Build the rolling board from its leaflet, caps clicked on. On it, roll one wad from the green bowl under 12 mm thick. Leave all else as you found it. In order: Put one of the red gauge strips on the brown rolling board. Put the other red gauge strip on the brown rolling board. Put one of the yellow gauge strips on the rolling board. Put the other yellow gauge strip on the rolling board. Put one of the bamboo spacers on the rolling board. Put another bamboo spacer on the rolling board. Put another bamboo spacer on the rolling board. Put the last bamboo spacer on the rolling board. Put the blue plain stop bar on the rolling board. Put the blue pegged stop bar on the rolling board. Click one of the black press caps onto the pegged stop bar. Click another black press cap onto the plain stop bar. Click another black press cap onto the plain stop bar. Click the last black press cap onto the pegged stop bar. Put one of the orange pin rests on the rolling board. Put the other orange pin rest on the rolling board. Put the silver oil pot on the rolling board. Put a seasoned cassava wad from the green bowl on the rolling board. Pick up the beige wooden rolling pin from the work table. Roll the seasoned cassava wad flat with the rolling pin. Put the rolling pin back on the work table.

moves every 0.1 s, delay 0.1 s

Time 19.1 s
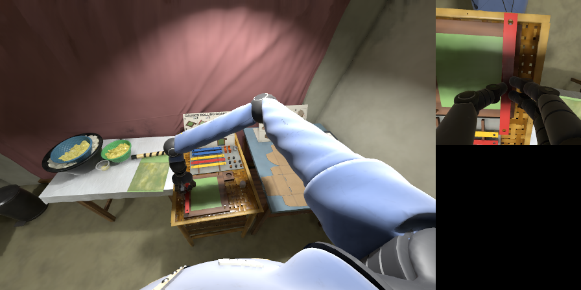C546 R450708357500600500401500486002t500486677i515511678m485511678e546579378

R499508498
R499508499
R500507499
R500506499
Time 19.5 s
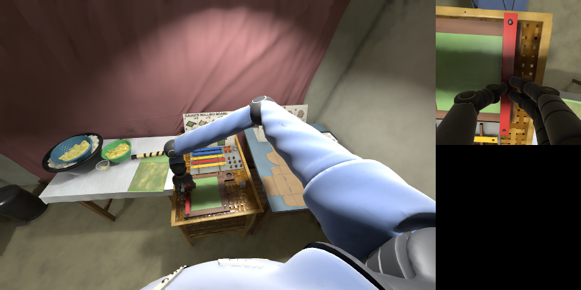C546 R450712356501600499401500486002t500486677i515511678m485511678e546581378

R499503499
hold
R499499499
hold
R499500499
R499507499
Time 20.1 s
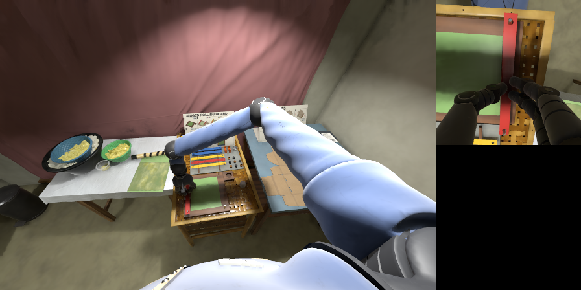C546 R450713356500600499401500486002t500486677i515511678m485511678e545582377

R500514499
R500517499
R499516499
R499509499t500502499i500499499m500499499e500504499
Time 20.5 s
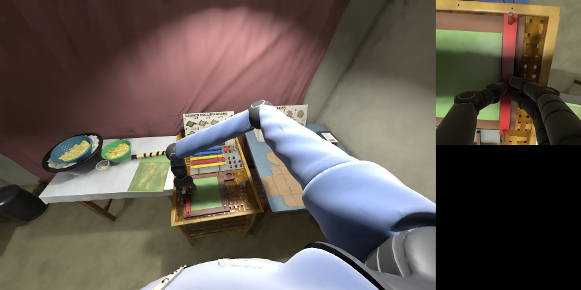C546 R450719356501600499401500486002t500486677i515511678m485511678e545587376

R499502499t500498500i500503500m500503500
Rt500496500i500505500m500505500
Ri500505500m500505500
Rt500497500
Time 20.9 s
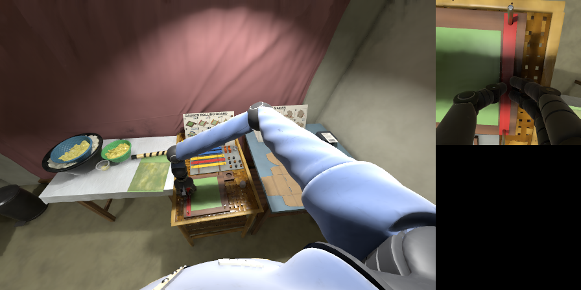C546 R450721356500600499401500486008t500484676i515514678m485514678e544587376

Ri500502500
hold
hold
R500488499
R500475499
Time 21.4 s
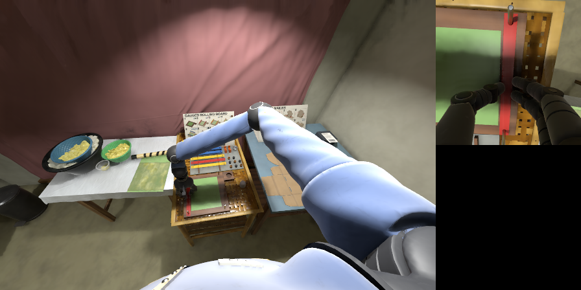C546 R450720356500600499401500486012t500482676i515516678m485516678e545586376

R500464502500498500500
R502460505500495500500e506473506
R506472515500490500500e510473506
R510488523500485500500e511482504
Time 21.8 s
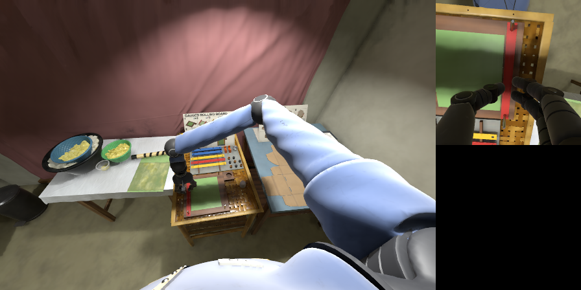C546 R451706358500600500402500481012t500482676i515517678m485516678e548575379

R512497527499482499500
R512498529500481499500
R512499528500481500500
R512499527500482500500
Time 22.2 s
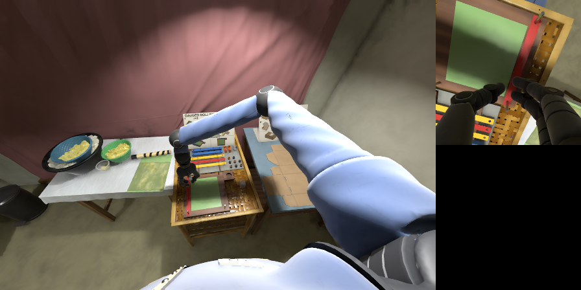C546 R456704370501600499411500455012t500482676i515517678m485516678e553570380

R511498527500482500500
R511498528501482500500
R512499527501482500500e508489501
R512499527500482500500e506488501
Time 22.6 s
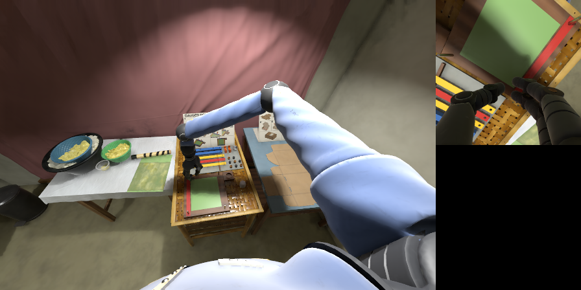C546 R461704383500600499426500433012t500482676i515517678m485516678e556565380

R512498527500481500500e504488501
R511499527501482500500e503490501
R512499527501482500500
R512498528500482500500
